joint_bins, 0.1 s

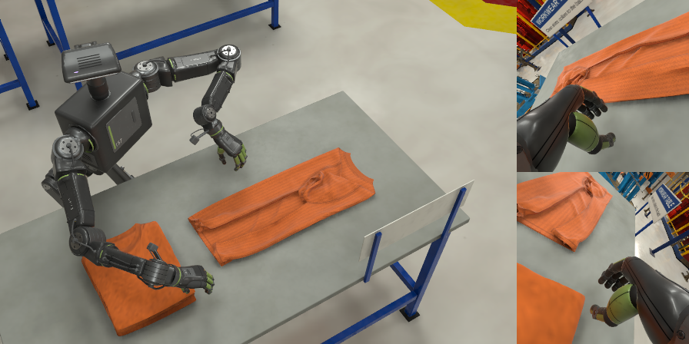R joints 64 41 -36 57 82 -84 -51, 604 -337 99, 1 1 -100, 58 82 1, 39, tips 15 20 124, 21 74 125, 4 74 125, -13 75 122, -27 77 109. L joints 90 51 -95 131 -130 81 -96, 432 155 94, 0 0 -100, -100 -1 0, 39, tips 15 -20 124, 21 -74 125, 4 -74 125, -12 -75 122, -28 -77 109. Torso joints 353. Base. Camera 1233 -1000 1721, -33 55 -77, 87 50 -1

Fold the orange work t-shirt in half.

127 125 128 135 126 130 134 117 128 127 128 128 128 128 128 128 128 128 129 128 128 129 128 128 114 129 126 128 139 141 117 128 128 128 128 128 128 128 127 128 128 128 128 128 128 128 128 128 128 128
